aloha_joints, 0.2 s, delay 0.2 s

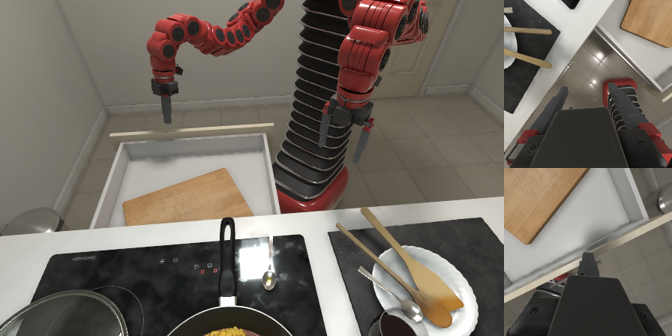R joints 50 19 -36 14 -33 -38 -16, 690 -198 160, 23 8 -97, 22 -98 -3, 0. L joints 75 37 -32 5 22 -40 -3, 598 387 287, 0 0 -100, 0 -100 0, 80. Torso joints 643. Camera 1129 574 756, -53 -47 -71, -65 76 -2
[1.318, 0.647, -0.550, 0.091, 0.381, -0.693, -0.054, 1.00, 0.870, 0.336, -0.629, 0.243, -0.574, -0.663, -0.287, 0.00, 0.643]

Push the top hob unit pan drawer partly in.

[1.319, 0.647, -0.551, 0.092, 0.381, -0.692, -0.052, 1.00, 0.804, 0.274, -0.643, 0.297, -0.786, -0.655, -0.487, 0.00, 0.643]
